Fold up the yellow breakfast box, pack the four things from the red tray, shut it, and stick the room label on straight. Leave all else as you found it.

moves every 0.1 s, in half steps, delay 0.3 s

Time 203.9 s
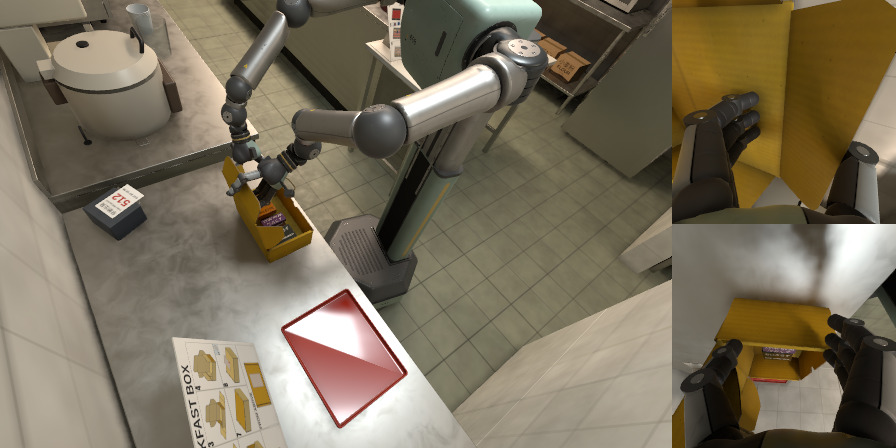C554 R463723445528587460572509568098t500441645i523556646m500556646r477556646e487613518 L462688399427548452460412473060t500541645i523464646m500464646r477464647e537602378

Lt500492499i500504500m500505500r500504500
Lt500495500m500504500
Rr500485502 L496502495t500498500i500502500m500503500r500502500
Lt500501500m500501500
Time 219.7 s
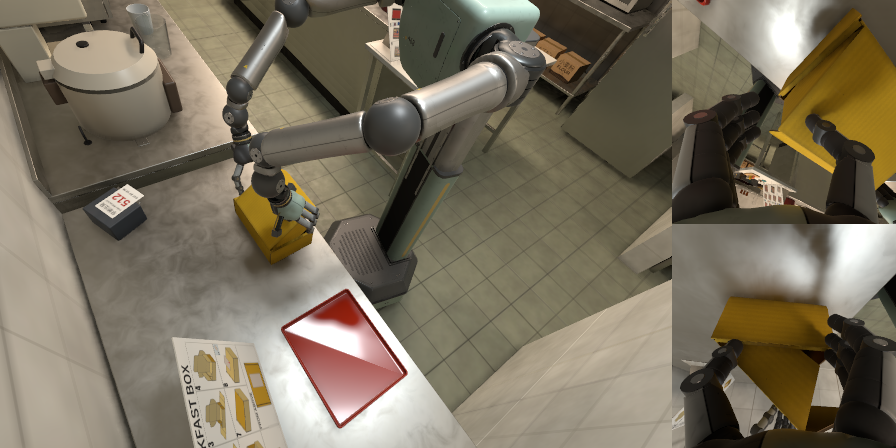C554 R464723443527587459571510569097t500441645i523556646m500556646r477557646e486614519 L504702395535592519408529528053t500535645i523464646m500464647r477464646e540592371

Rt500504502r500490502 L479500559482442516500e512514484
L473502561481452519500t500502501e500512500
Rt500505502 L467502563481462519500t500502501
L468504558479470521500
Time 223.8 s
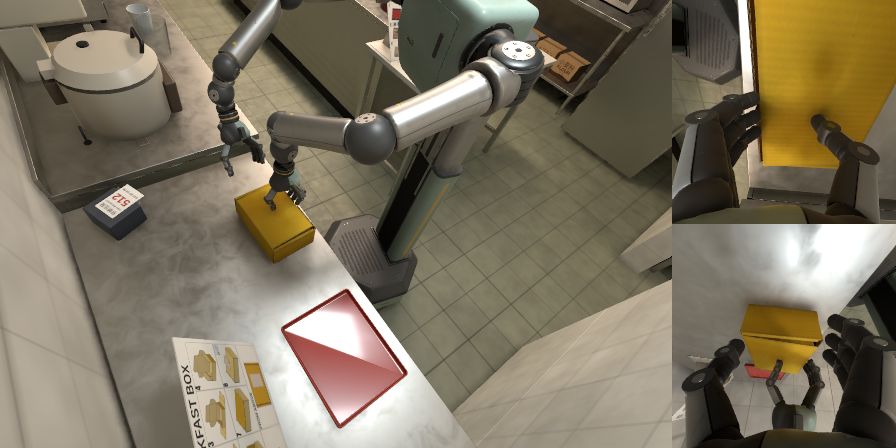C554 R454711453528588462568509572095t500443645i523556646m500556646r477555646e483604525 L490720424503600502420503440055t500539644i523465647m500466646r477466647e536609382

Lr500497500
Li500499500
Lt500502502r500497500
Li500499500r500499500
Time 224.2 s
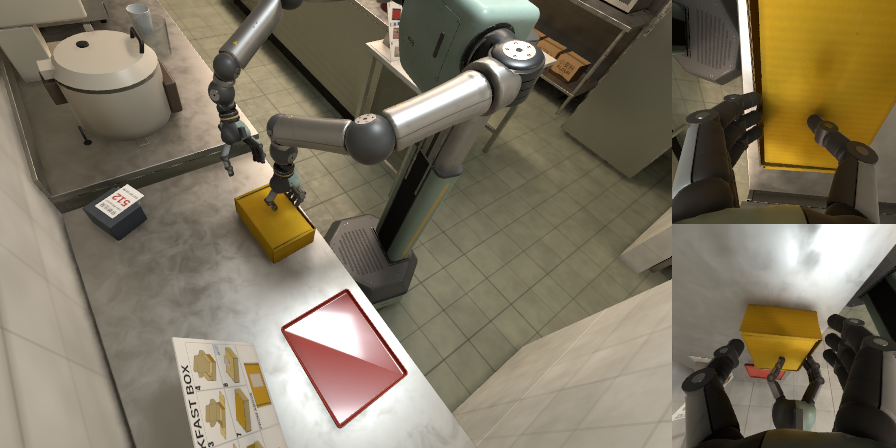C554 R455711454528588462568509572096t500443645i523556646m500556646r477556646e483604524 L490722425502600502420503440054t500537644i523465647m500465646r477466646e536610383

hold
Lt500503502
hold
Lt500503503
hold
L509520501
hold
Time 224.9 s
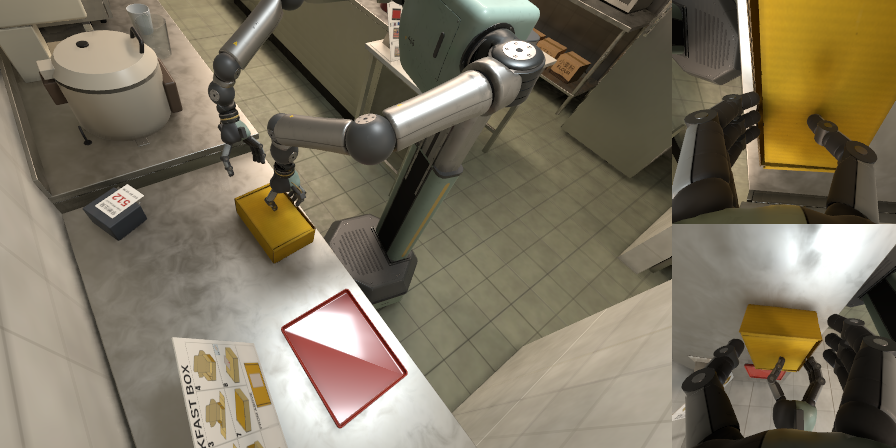C554 R454711454528588462568509572096t500443645i523556646m500556646r477556646e483604524 L490721425501600501420502439054t500537645i523464646m500465646r477463646e536610383

Lt500504502
hold
hold
hold
Lt500504501
R497500499
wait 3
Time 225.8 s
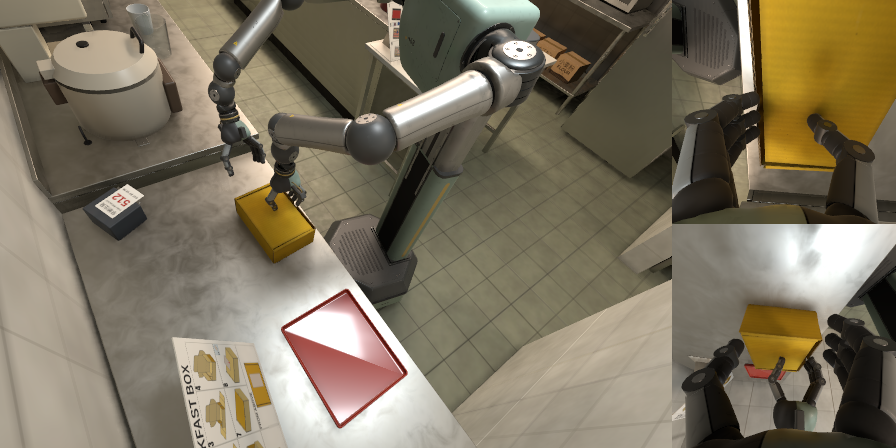C554 R454711454528588462568509572096t500443645i523556646m500556646r477556646e483604524 L491721425501600501420501439055t500537645i523464646m500465646r477463646e536610383

L507518502
L507514502
L506504500t500504501e494496508
L506494500
L504482501
L504472499t500502500
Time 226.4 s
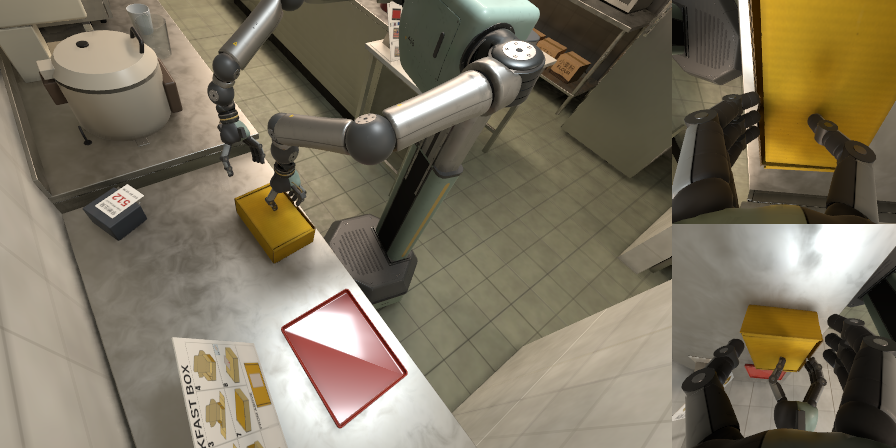C554 R454711453528588462568509572096t500443645i523556646m500556646r477556646e483604524 L491721425502600501420502440056t500538645i523464646m500465646r477463646e536610383

L504470499t500498499
L506478500t500497499
hold
hold
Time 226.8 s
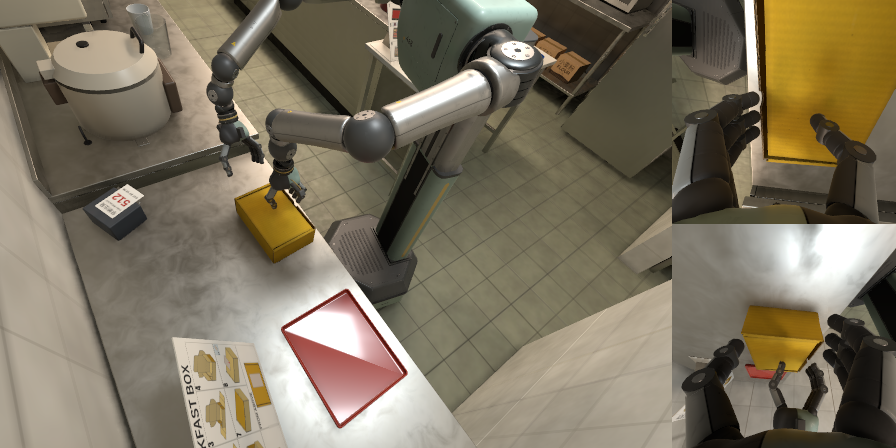C554 R453711453528588462569509572096t500443645i523556646m500556646r477556646e483604524 L491718425504600503420505440058t500541646i523464646m500465646r477463646e536607382

hold
hold
L503498501
L505496503
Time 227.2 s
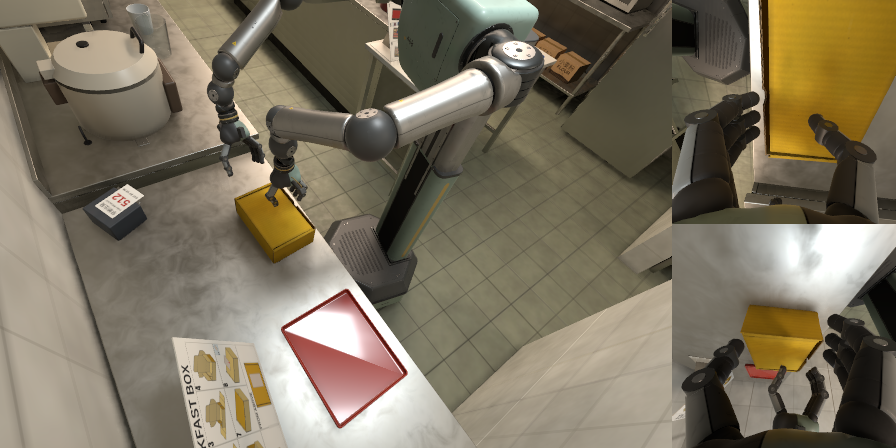C554 R454711453528588462568509572096t500443645i523556646m500556646r477556646e483604524 L491715425505600503420506440056t500538645i523464646m500465646r477463646e536606381

L505496503
hold
hold
R497490503t500501500i500498500m500498500r500498500 L501490496t500501500i500498500m500498500r500499500
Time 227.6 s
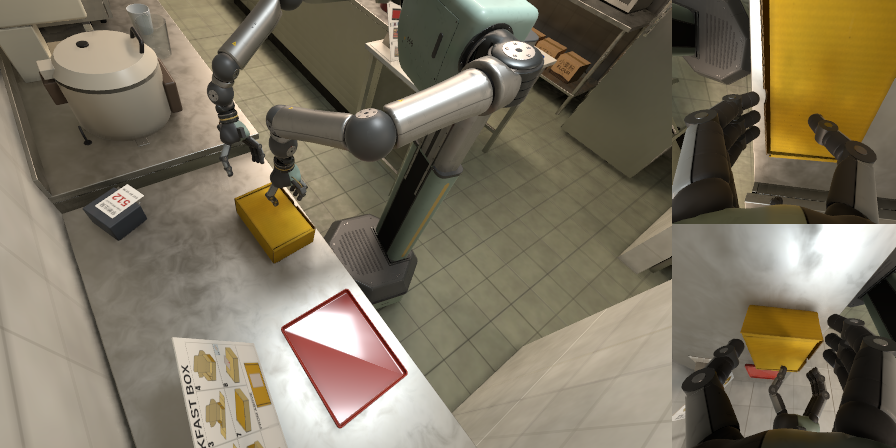C554 R454711453528588462568509572096t500443645i523556646m500556646r477556646e483604524 L492715425505600503420506440056t500538645i523464646m500465646r477463646e536606381

R489480505500506500500t500505500i500495500m500495500r500494500 L498482486500498500500t500505500i500495500m500494500r500495500
R468468512497528499500t500508500i500491500m500491500r500491500 L489474459499492503500t500508500i500491500m500491500r500492500
R451464517494550495500t500511500i500489500m500489500r500489500 L483470432499484503500t500511500i500489500m500489500r500489500
R436464524492578494500t500509500i500489500m500489500r500489500 L475470407497476503500t500512500i500488500m500488500r500489500
R430468524489600493500t500507500i500489500m500489500r500489500e510520598 L468474393497470503500t500512500i500489500m500488500r500488500
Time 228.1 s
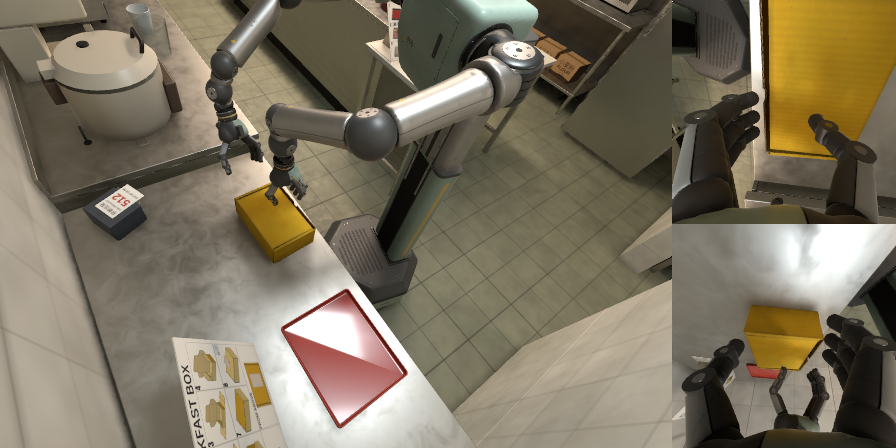C554 R452709454527588462570509571093t500444645i523555646m500554646r477554646e483603525 L491713424505600503421506440058t500539645i523462646m500463646r477462646e536604380

R427468527487610493500t500505500i500489500m500489500r500489500e514524590 L468476393497470503500t500510500i500491500m500491500r500491500
R428468525487612493500t500506500i500488500m500488500r500488500e518526570 L471478400497472503500
R429468522489604493500t500507500i500488500m500488500r500488500e514524539 L481482424497480503500
R431470520489588493500t500509500i500488500m500488500r500488500e505516509 L488488449498490501500i500499500
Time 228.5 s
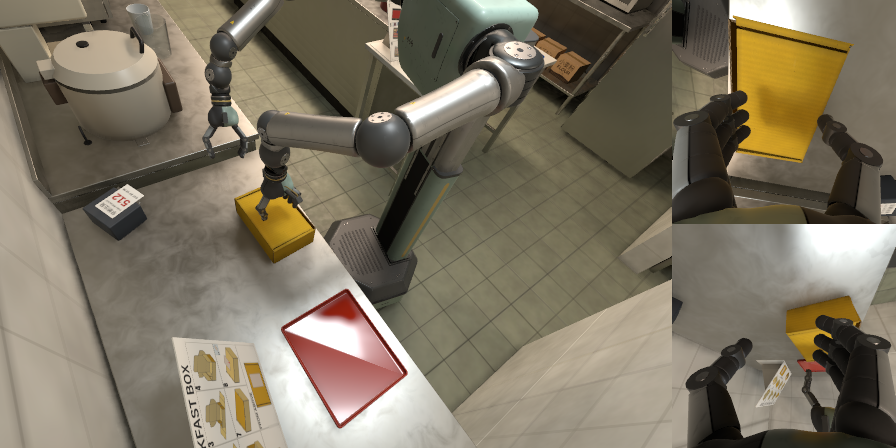C554 R438702458505585448597508523070t500453645i523542646m500542646r477541646e484604543 L485707405502600502432503427084t500551645i523449647m500449647r477449647e540600372

R444476515492560496500t500511500i500488500m500489500r500489500 L496494474
R463484509496532499500t500512500i500495500m500495500r500495500 L500498494
R485492505498512501500t500512500i500495500m500496500r500496500
R497496503500504500500t500512500
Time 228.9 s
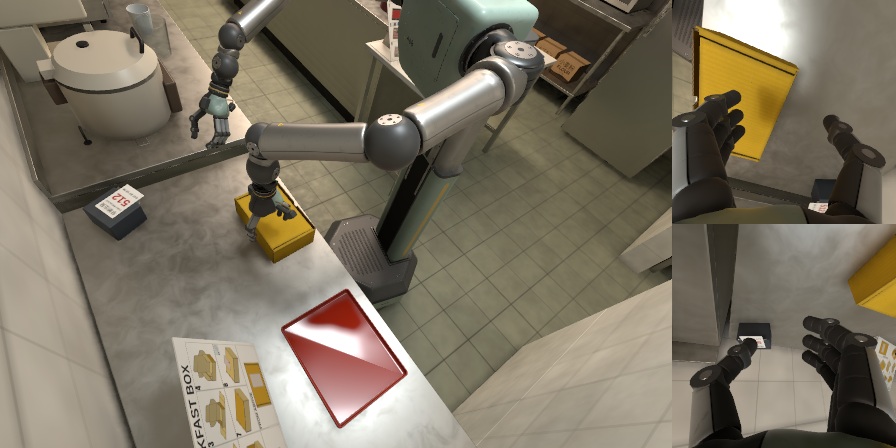C554 R423696463473582450589503455053t500459645i523530647m500530647r477529646e487608554 L480704389500600500443501418094t500557645i523444647m500444647r477444647e543598368

Rt500506498i500495499m500495499r500495499
Rt500501500i500499500m500499500r500499500
R504498499t500502500
Rt500507498i500498499m500498499r500498499
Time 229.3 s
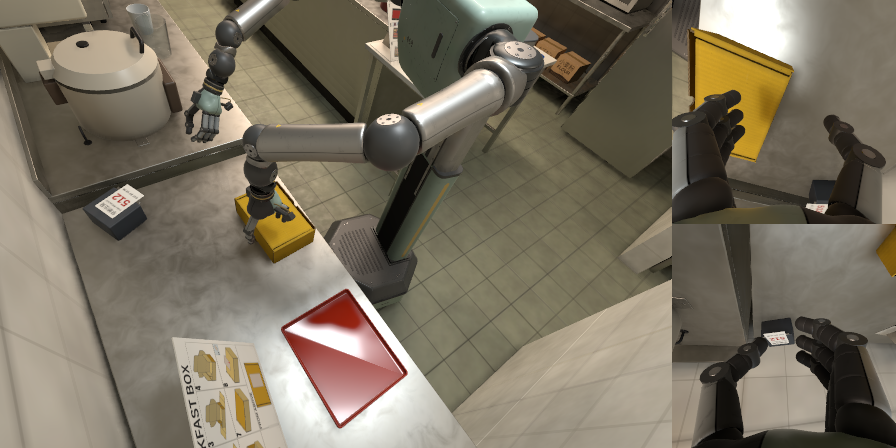C554 R416693465463581455577500436030t500473645i523521647m500521647r477521646e487609554 L480704387501600500443501418095t500557645i523444647m500444647r477444647e543598368

R504498499t500515495i500493498m500493498r500494498
R506496500t500501500i500501500m500501500r500501500
Ri500503501r500503501
hold
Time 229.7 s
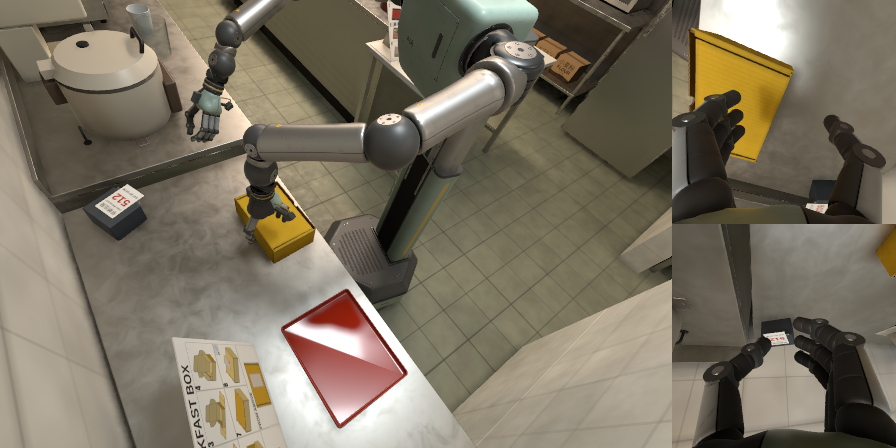C554 R416693465463581455577500436025t500477645i523519646m500519646r477519646e487609554 L480704387501600500443501418095t500557645i523444647m500444647r477444647e543598368

R502498499m500502501
hold
B502500501
B508498503
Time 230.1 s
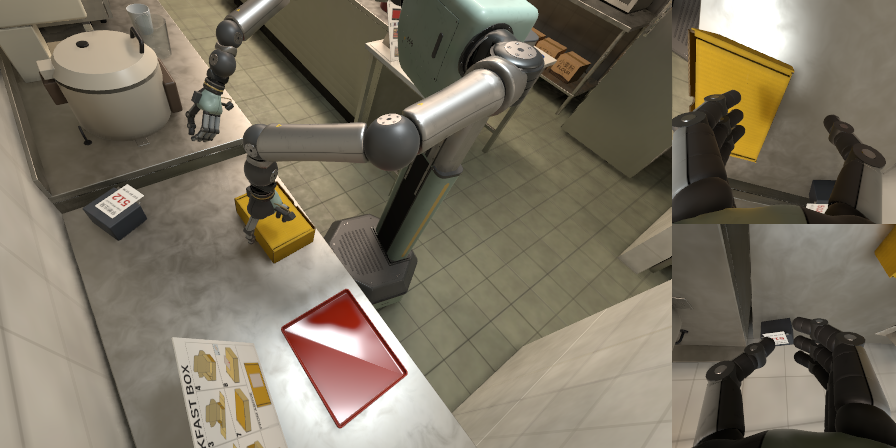C554 R416693465463581455577500437022t500480644i523519646m500519646r477519646e487608554 L480704387501600500443501418095t500557645i523444647m500444647r477444647e543598368

B518496506
B527495509
L494504500500500500500 B534493512
B540492515
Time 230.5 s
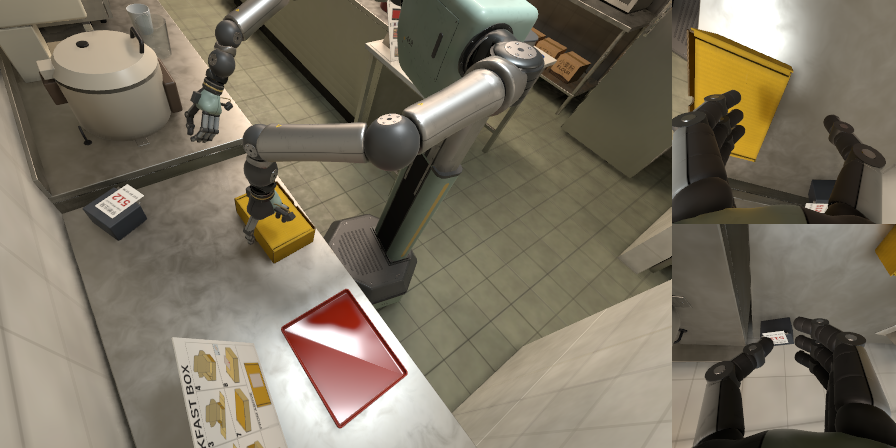C554 R415693464463581454578500437024t500478644i523520646m500520647r477520646e485608553 L479703386501600500444500417095t500557645i523444647m500444647r477444647e542598368

B544491516
B544492516
B544492516
B542492515
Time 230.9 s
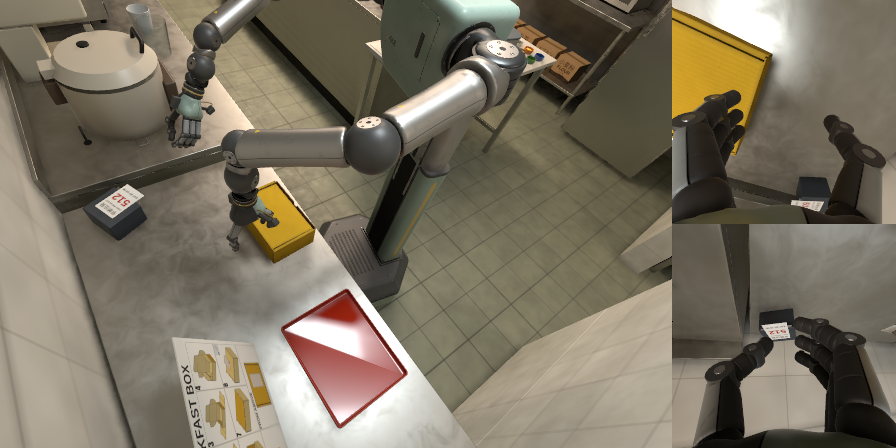C554 R404693456465581453579500439024t500478644i523520646m500520647r477520646e468609546 L470704381500600500446500416095t500557645i523444647m500444647r477444647e531598364

B538492514
B531494511
B523496508
B514497505
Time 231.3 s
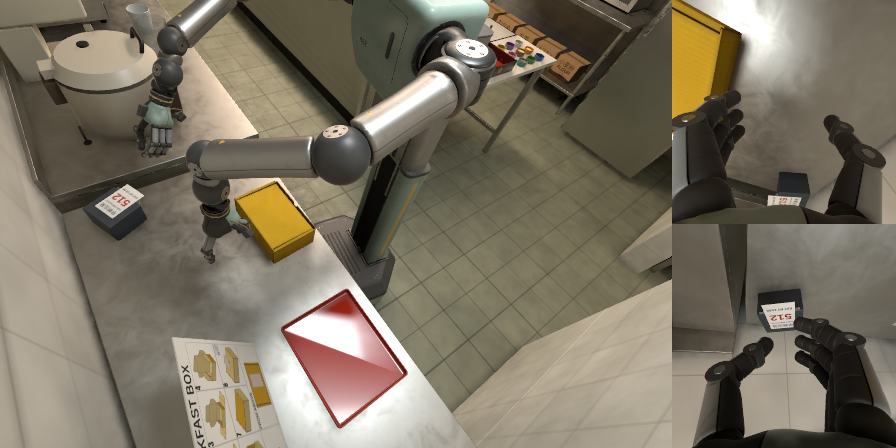C554 R385693443467581452582500443024t500478644i523520646m500520647r477520646e446608536 L455704371500600500450500413095t500557645i523444647m500444647r477444647e518598356

hold
hold
hold
hold
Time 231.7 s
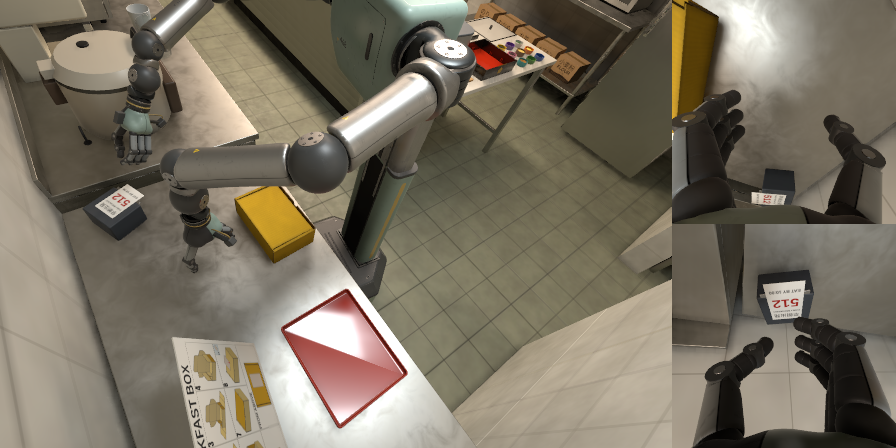C554 R374694434469581451584500446024t500478644i523520646m500520647r477520646e434608531 L446704364501600500453501412095t500557645i523444647m500444647r477444647e511598352

hold
hold
hold
hold
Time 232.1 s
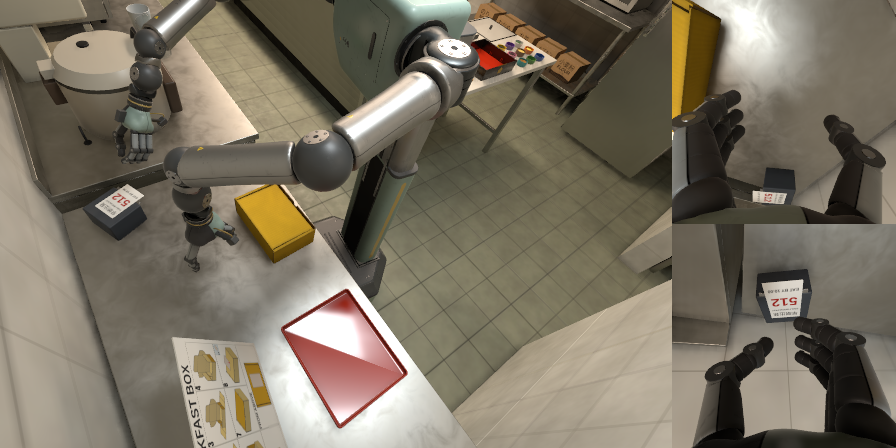C554 R375693434468581451584500446024t500478644i523520646m500520647r477520646e434608530 L447703364500600500453500412095t500557645i523444647m500444647r477444647e511598352

hold
hold
R505504503491508492500t500501500i500499500m500498500r500499500
R506512506480518483500m500499500r500499500
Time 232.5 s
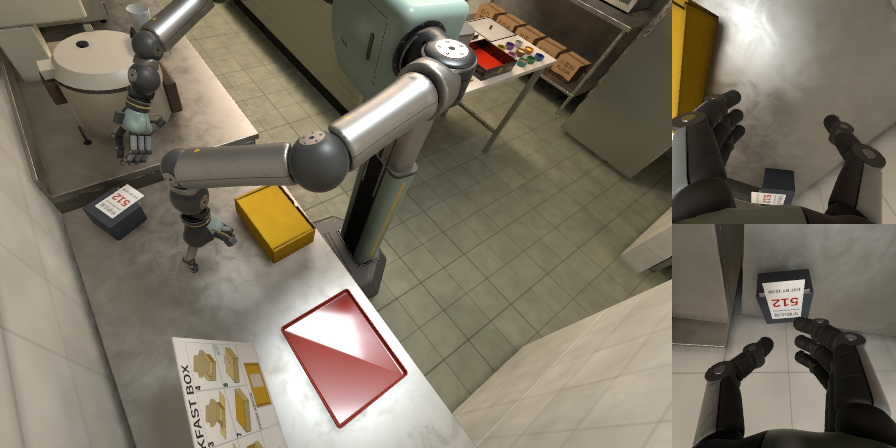C554 R374693433469581451584500446024t500478644i523520646m500520647r477520646e434608530 L446704364501600500453500412095t500557645i523444647m500444647r477444647e511598352

R509520516462532472500t500508498i500496499m500495499r500496499
R515526521448546462500t500502500i500498500m500498500r500498500
R517534526440554456500t500504499i500498500m500497499r500498500
R518534526437556453500t500510497i500494499m500494499r500495499
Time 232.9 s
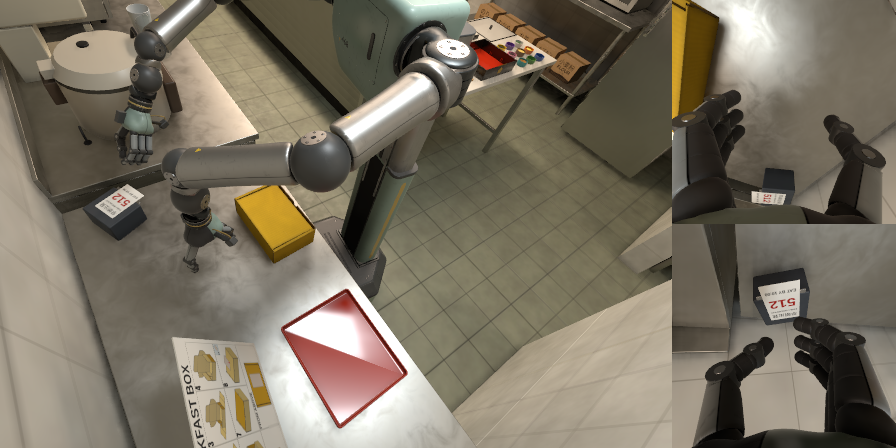C554 R375695434470579447580491441023t500479644i523519646m500519647r477519646e435611532 L446704364500600500453500412095t500557645i523444647m500444647r477444647e511598352

R520536525434556451500t500499500i500501500m500500501r500501500
R519536521435556453500t500503500i500498500m500498500r500498500e556576531
R516536516440554456500t500495502i500502501m500503501r500502501e554572512
R512542513443550459500t500496502m500502500
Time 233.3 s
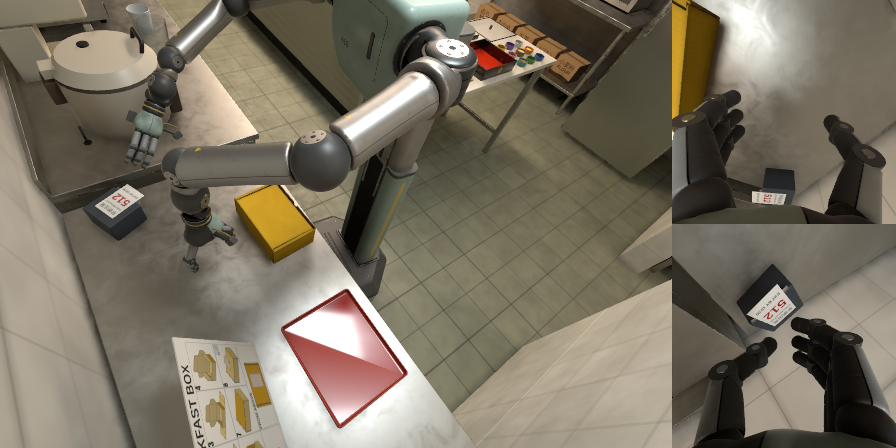C554 R377700438469565430550449430016t500483644i523517646m500517646r477517646e443625545 L446704364500600500453500412095t500557645i523444647m500444647r477444647e511598352

R503550495458536471500
R494558481473524481500i500501500
R490546474
R492534480
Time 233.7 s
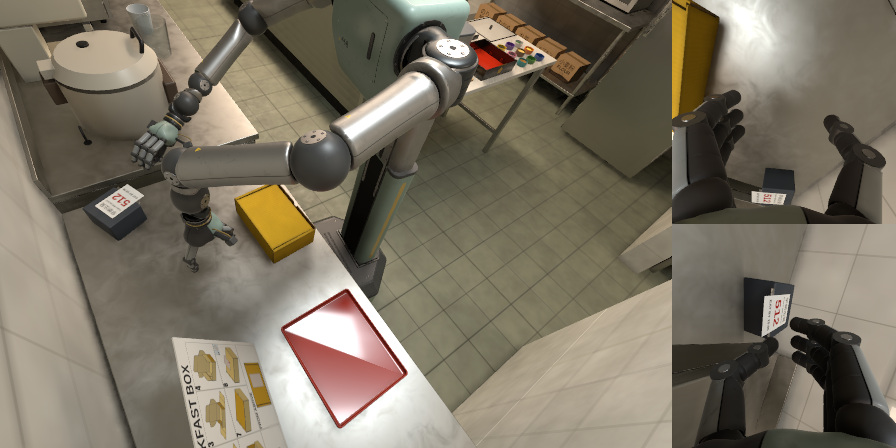C554 R380709442455540420493409459015t500484644i523516646m500516647r477516646e456641550 L446703364500600500453500412095t500557645i523444647m500444647r477444647e511598352

R495514489
R501502497500500500500
R503496501
hold
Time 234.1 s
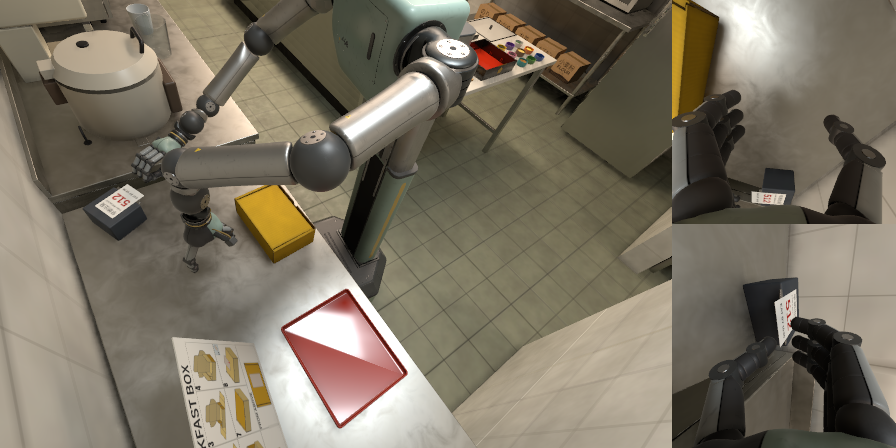C554 R378719439450534421482406471017t500482645i523517646m500517646r477517646e460650539 L446704364500600500453500412095t500557645i523444647m500444647r477444647e511598352

hold
hold
hold
hold
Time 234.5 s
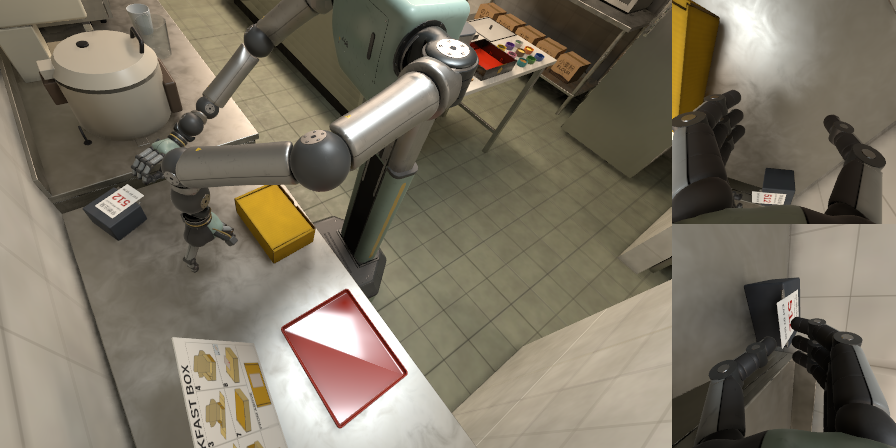C554 R377720438450534421482406471017t500482645i523517646m500517646r477517646e460650538 L446704364500600500453500412095t500557645i523444647m500444647r477444647e511598352

R501498502
hold
hold
hold
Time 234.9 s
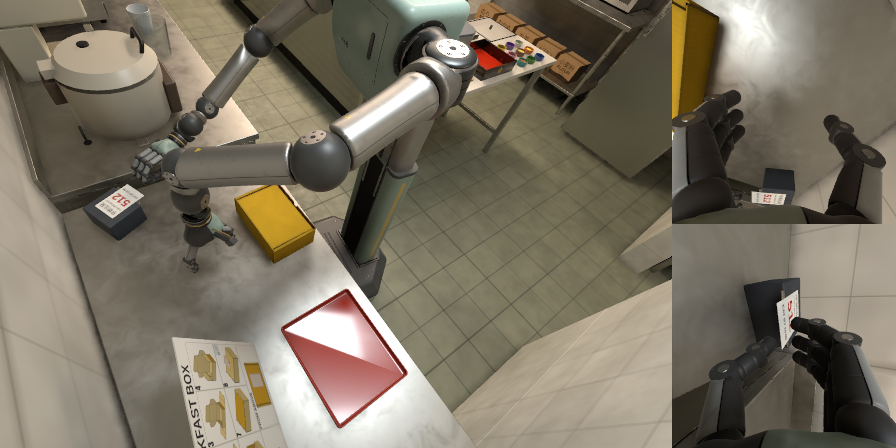C554 R377720438450534421482406471017t500482645i523517646m500517646r477517646e460650538 L446704364500600500453500412095t500557645i523444647m500444647r477444647e511598352

R500502494
R496508487
R490514476
R484518469
R484514467
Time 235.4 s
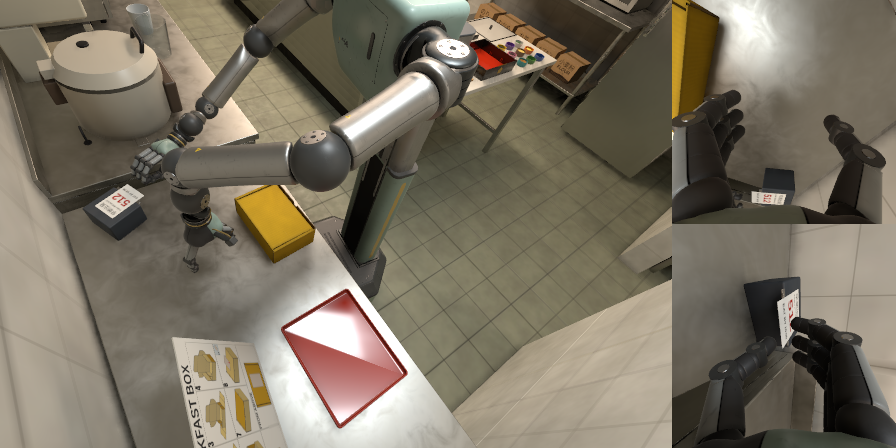C554 R377721437450534421482406471017t500482645i523517646m500517646r477517646e460651537 L446704364500600500453500412095t500557645i523444647m500444647r477444647e511598352

R484506469
R489500478
R494498487
hold
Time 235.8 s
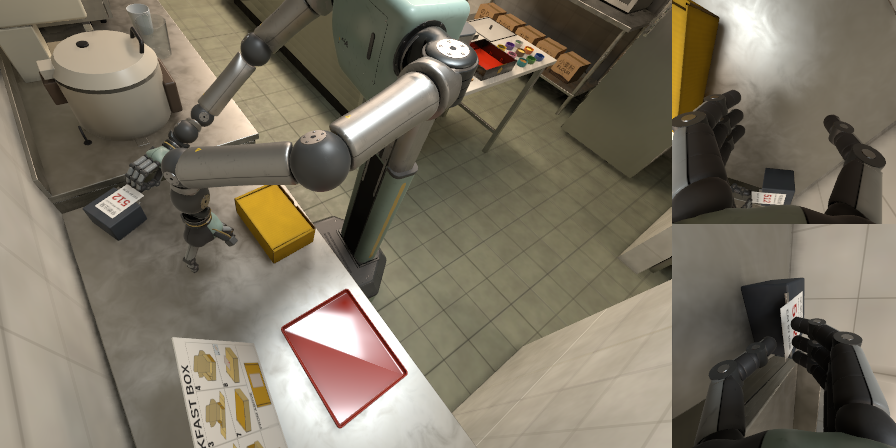C554 R373725431450534420482406471017t500482645i523517646m500517646r477517646e459652526 L446704364500600500453500412095t500557645i523444647m500444647r477444647e511598352

hold
hold
hold
Rt500503500i500497500m500497500r500497500
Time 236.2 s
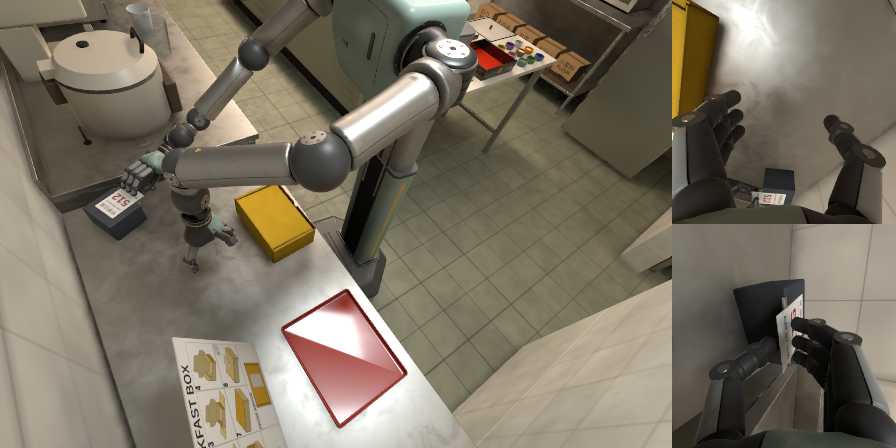C554 R371725428450534421482406471017t500482645i523517646m500517646r477517646e458652520 L446704364500600500453500412095t500557645i523444647m500444647r477444647e511598352

Rt500505500i500495500m500495500r500495500
Rt500505500
Rt500505500i500495500m500495500r500495500
Rt500505500i500495500m500495500r500495500
Rt500505500i500495500m500495500r500495500
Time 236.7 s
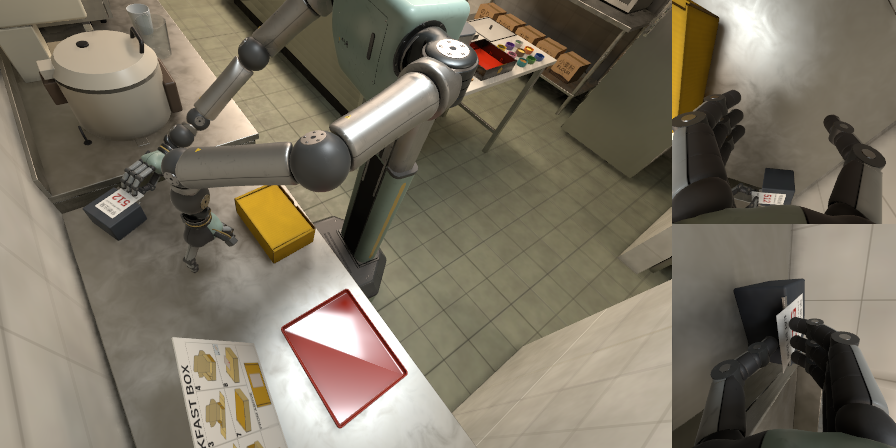C554 R371725428450534421482406471012t500484645i523514647m500514647r477514647e458652520 L446704364500600500453500412095t500557645i523444647m500444647r477444647e511598352

Rt500505500i500495500m500495500r500495500
Rt500505500i500495500m500495500r500495500
Rt500503499i500499499m500499499r500499499
Rt500506497i500497498m500497498r500497498
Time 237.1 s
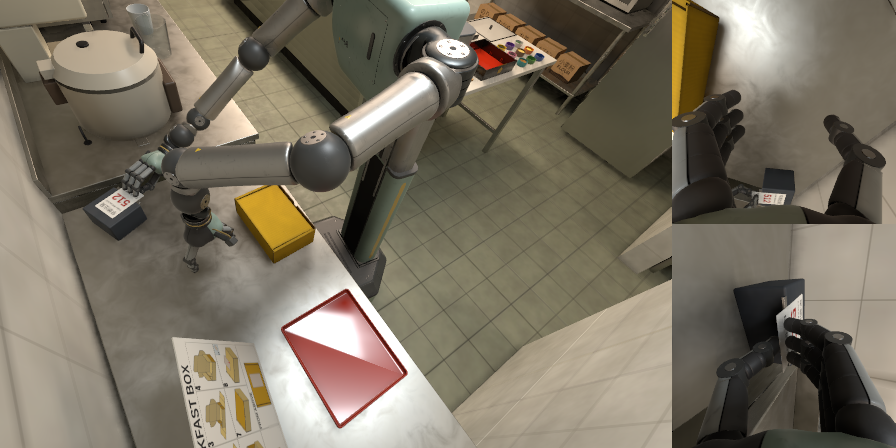C554 R371725428450534421482406471001t500490645i523509647m500509647r477509647e458652520 L446704364500600500453500412095t500557645i523444647m500444647r477444647e511598352

Rt500510494i500496497m500495497r500495497
Ri500495498
Rt500510496i500494498m500494498r500493498
Rm500494498r500494498
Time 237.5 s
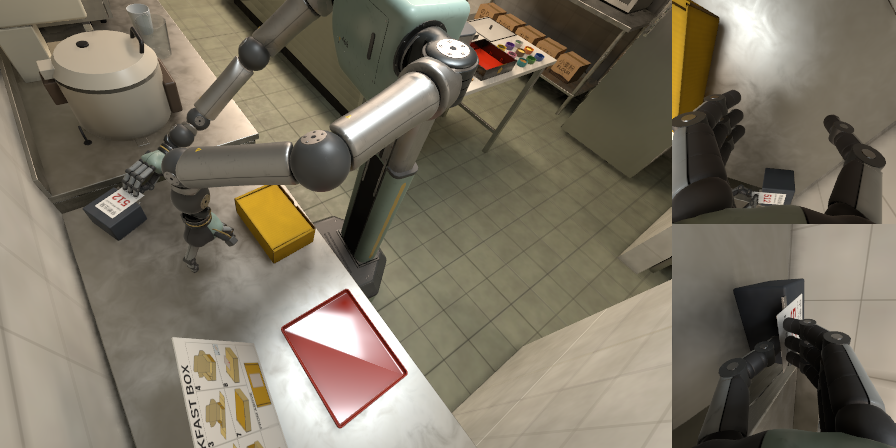C554 R371725428450534421482406471000t500491645i523508647m500508647r477508647e458652520 L446704364500600500453500412095t500557645i523444647m500444647r477444647e511598352

Rt500509496
R503498501
R503494501
R503484503
R503470503
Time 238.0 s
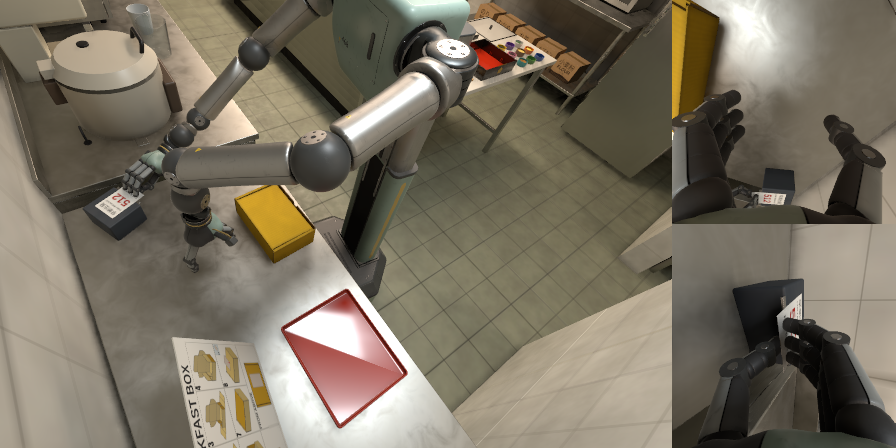C554 R371725428450534421482406471000t500492645i523507646m500508647r477508647e458652520 L446704364500600500453500412095t500557645i523444647m500444647r477444647e511598352

R506454506
R507442508i500498499m500493497r500497499
R506436506t500506497i500499499m500493497e484476543
R506438505e484474536
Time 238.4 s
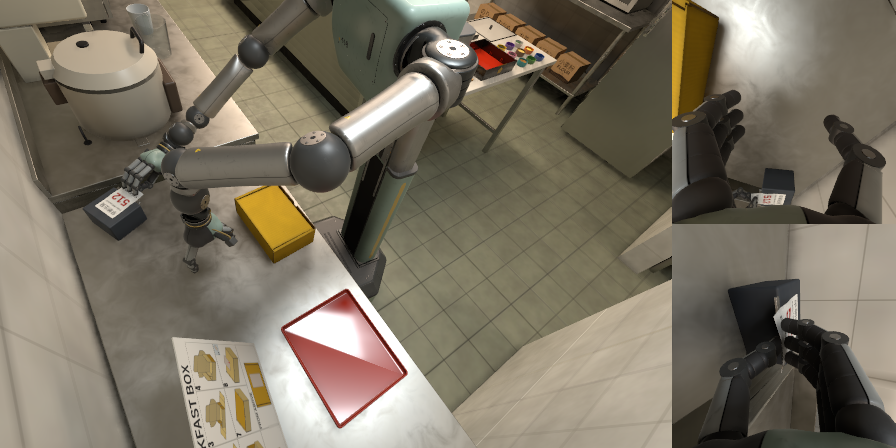C554 R371722428450534421482406471000t500493644i523505646m500507646r477505646e457651523 L446704363501600500453501412095t500557645i523444647m500444647r477444647e511598352

R503438503i500499500m500492497r500499500
R503450503
R503464503
R510476505
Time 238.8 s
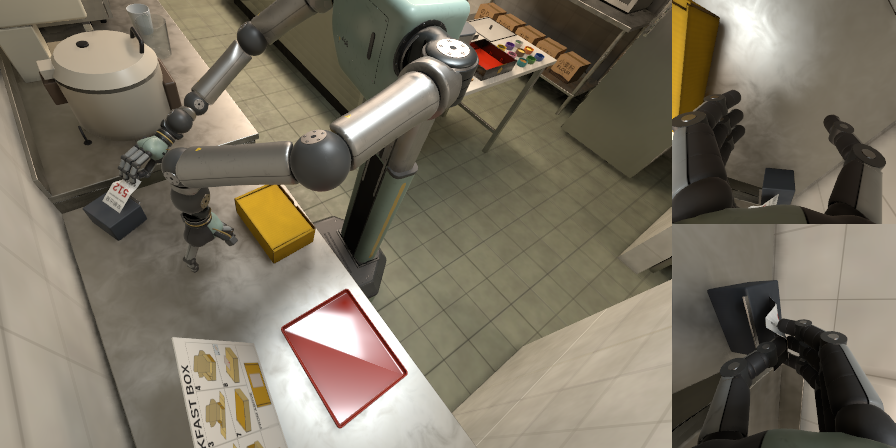C554 R372709429450534421482406471000t500494643i523502644m500508647r477502645e455646535 L446703364500600500453500412095t500557645i523444647m500444647r477444647e511598352

R521484508
R539488519
R558484532
R573480540
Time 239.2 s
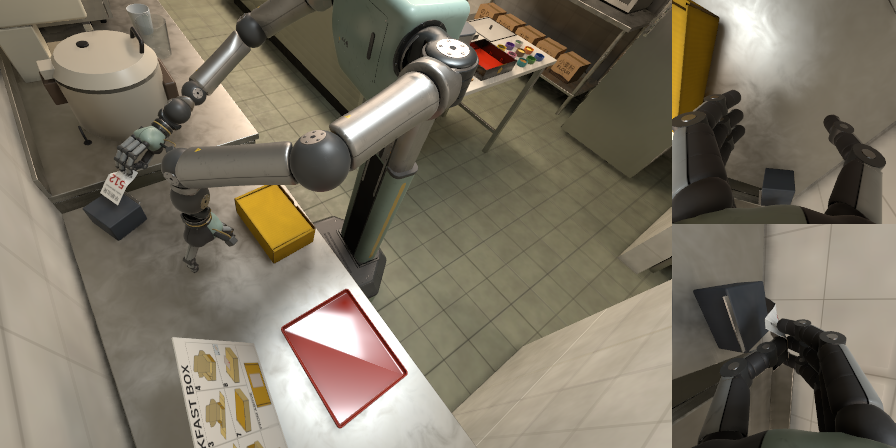C554 R373701430450534421482406471000t500494643i523502645m500508647r477502645e454643540 L446704364501600500453500412095t500557645i523444647m500444647r477444647e511598352

R582478541e523484568
R582478541e522480562
R578480541e522480558
R565482532e520482544
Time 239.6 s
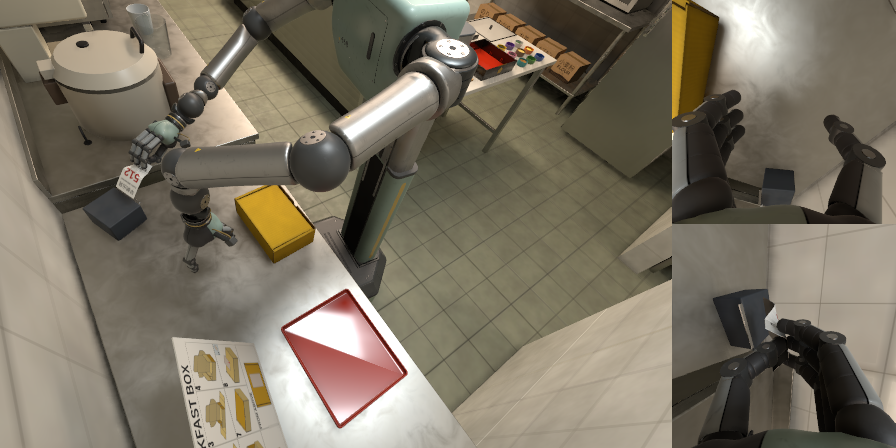C554 R384698436450534421482406471000t500494643i523502645m500508647r477502645e458642552 L446704364500600500453500412095t500557645i523444647m500444647r477444647e511598352

R546488521
R527492513
R512498505t500506498m500491496
hold
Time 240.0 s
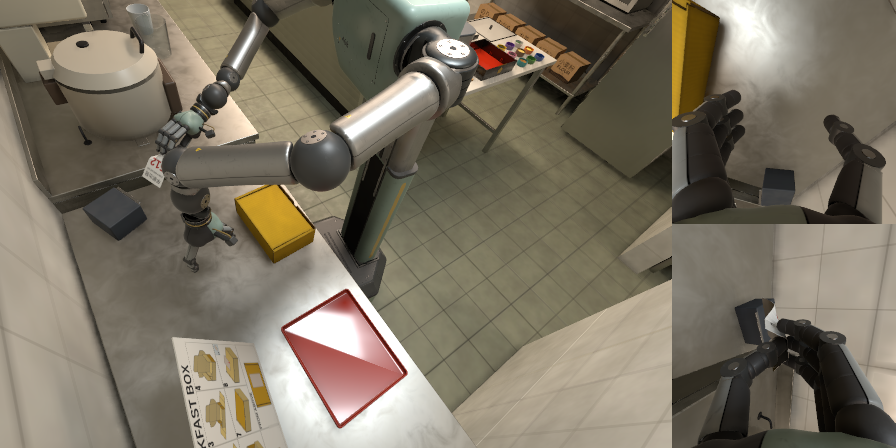C554 R399695444450534421482406471000t500494643i523502645m500508647r477502645e463637566 L446704364500600500453500412095t500557645i523444647m500444647r477444647e511598352

hold
hold
B497501496
B486503484
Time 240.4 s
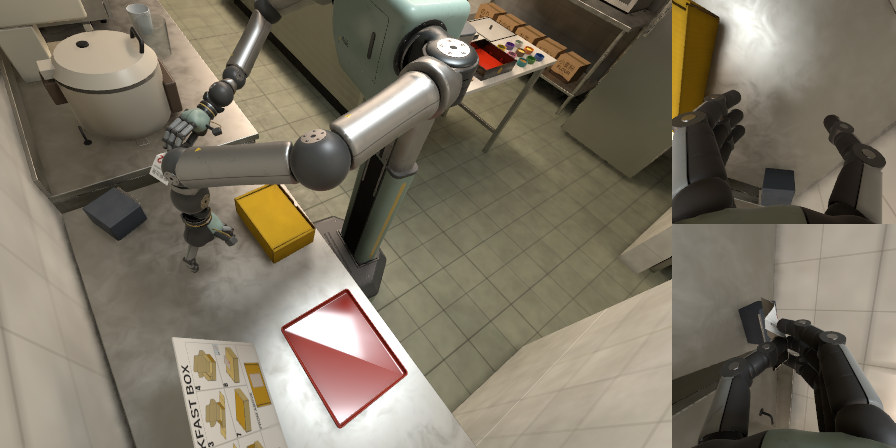C554 R404694446450534421482406471000t500494644i523502645m500508647r477502645e465636568 L446704364501600500453500412095t500557645i523444647m500444647r477444647e511598352

R504496501i500499500m500490496r500499500 B472507468
B459511453
B450514442
B445515437
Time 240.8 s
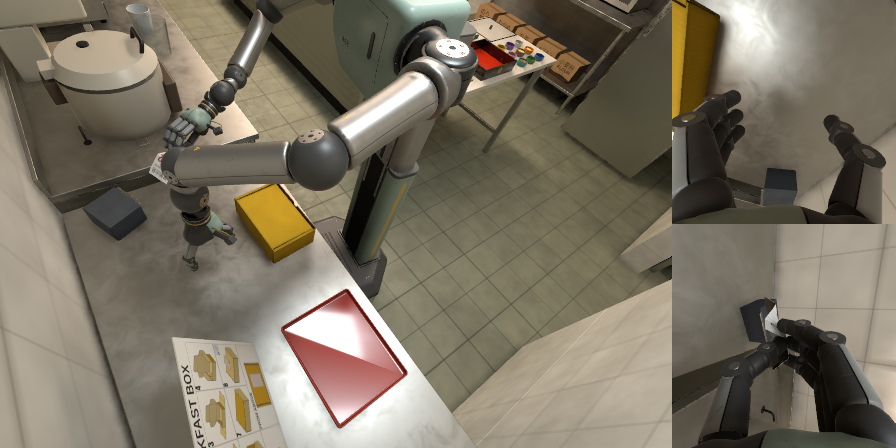C554 R404694449448535422481406471000t500495644i523502645m500508647r477502645e469636570 L445704366501600500452501413095t500557645i523444647m500444647r477444647e511598354

B445515437
B451514443
B459512452
Rm500489496 B472508467
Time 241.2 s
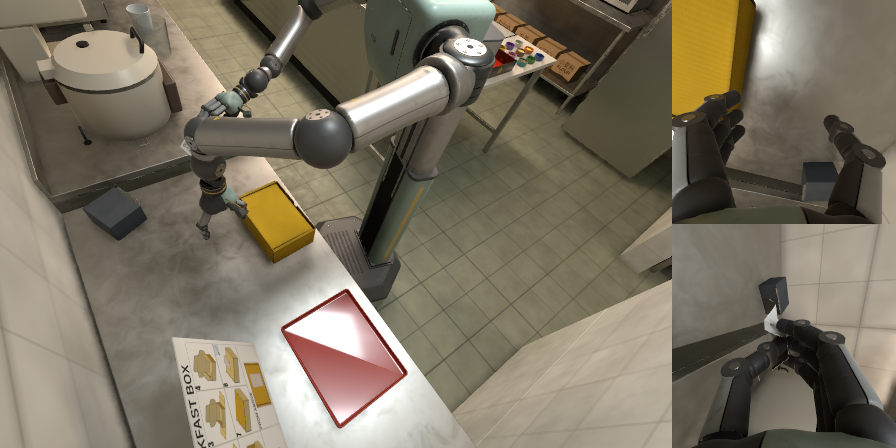C554 R425693480436534431477406475000t500495644i523501645m500508647r477501645e507636588 L451703391500600500438500422095t500557645i523444647m500444647r477444647e513598367

B487503484
hold
hold
hold
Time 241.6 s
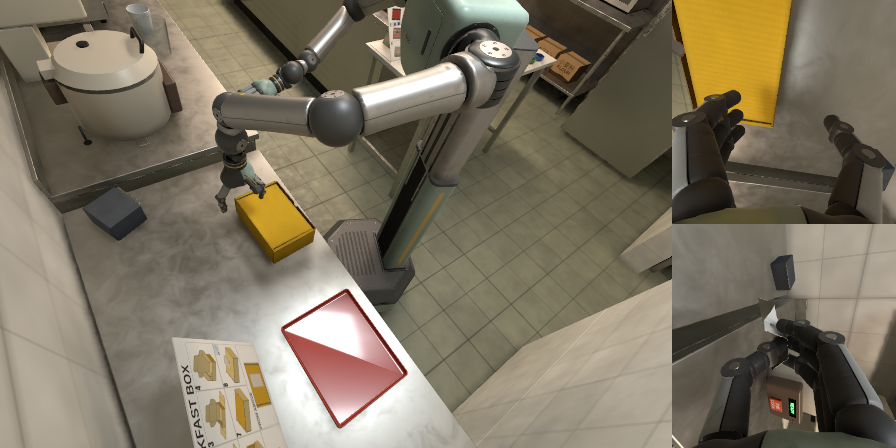C554 R445693501427534440474406478000t500495644i523501645m500508647r477501645e542637597 L459703410500600500428500431095t500557645i523444647m500444647r477444647e516598379

hold
hold
hold
Ri500499500m500488495
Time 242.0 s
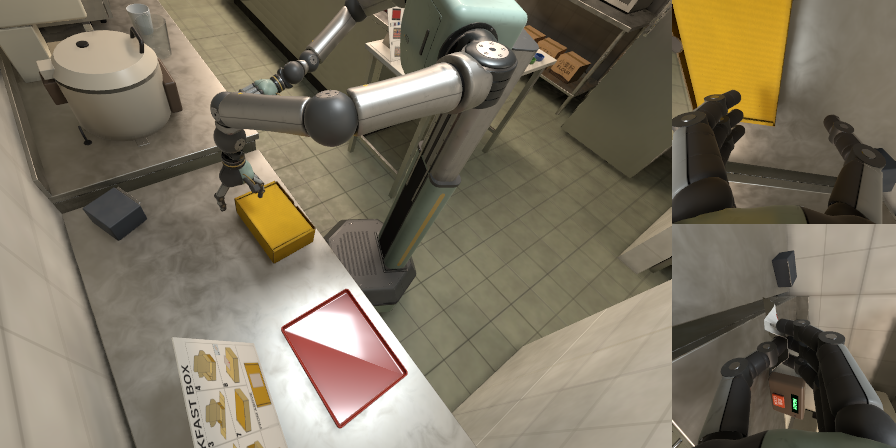C554 R445694503426534442473406479000t500494644i523501645m500507647r477501645e544637598 L458704412501600500427501432095t500557645i523444647m500444647r477444647e516598380

hold
hold
R508500485 L491502492497504505500
R516500466 L484504484493510511500
